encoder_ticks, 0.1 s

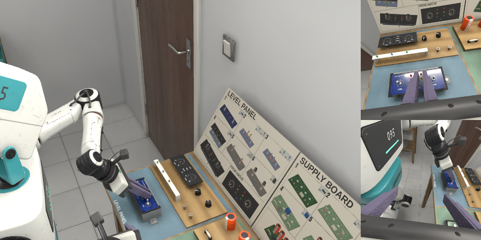R joints 31 49 6 139 -60 95 -18, 264 -127 179, -4 79 -61, 100 5 0, 128. L joints 95 31 -94 134 -125 98 107, 438 103 61, 63 6 -78, 9 -100 0, 11. Torso joints 253. Camera 242 -866 1056, 26 77 -58, 94 -33 -2
2406,2603,2111,3625,1367,3133,1847,128,3133,2403,981,3578,631,3167,3265,11,253

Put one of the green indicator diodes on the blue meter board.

2405,2603,2112,3625,1367,3133,1847,128,3139,2403,990,3578,643,3170,3261,11,253
